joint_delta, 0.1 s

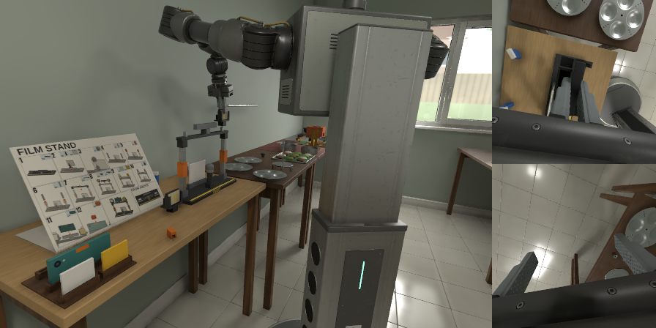R joints 115 30 -115 99 -75 20 156, 544 -250 369, 0 0 -100, 0 100 0, 110. L joints 114 47 -115 100 -64 9 -70, 582 332 358, 24 -15 -96, -55 -83 0, 11. Torso joints 857. Camera -754 396 417, 96 -14 -23, -13 -99 4

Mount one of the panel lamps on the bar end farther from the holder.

L501499499500498499503489
